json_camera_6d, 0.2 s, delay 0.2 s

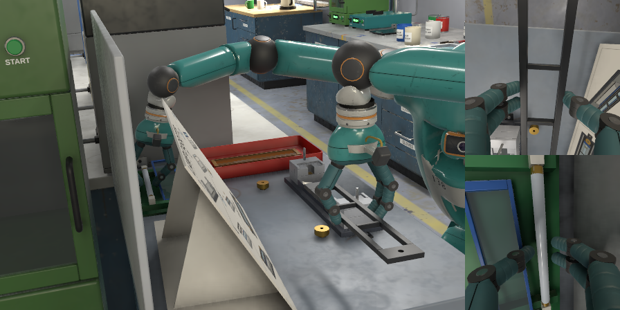R -198 58 1361, -18 95 25, -96 -11 -25, 21, tips 0 -19 145, 12 19 146, -12 19 147. L 195 91 915, 6 95 32, -96 14 -23, 50, tips 0 33 145, 12 -34 146, -12 -34 146. Base. Camera 1334, -6 -95 -32
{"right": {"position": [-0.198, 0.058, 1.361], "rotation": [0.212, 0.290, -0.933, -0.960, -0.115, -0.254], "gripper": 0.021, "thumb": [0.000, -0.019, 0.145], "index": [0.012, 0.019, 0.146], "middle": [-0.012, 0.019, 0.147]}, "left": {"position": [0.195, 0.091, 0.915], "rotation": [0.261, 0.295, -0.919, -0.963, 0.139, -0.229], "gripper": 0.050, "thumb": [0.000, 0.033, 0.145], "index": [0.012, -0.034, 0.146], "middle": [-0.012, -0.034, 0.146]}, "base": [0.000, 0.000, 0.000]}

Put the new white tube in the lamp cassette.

{"right": {"position": [-0.198, 0.060, 1.362], "rotation": [0.221, 0.290, -0.931, -0.959, -0.111, -0.262], "gripper": 0.009, "thumb": [0.000, -0.012, 0.145], "index": [0.012, 0.012, 0.146], "middle": [-0.012, 0.012, 0.147]}, "left": {"position": [0.195, 0.090, 0.915], "rotation": [0.261, 0.295, -0.919, -0.963, 0.139, -0.229], "gripper": 0.035, "thumb": [0.000, 0.006, 0.137], "index": [0.012, -0.011, 0.140], "middle": [-0.012, -0.011, 0.140]}, "base": [0.000, 0.000, 0.000]}
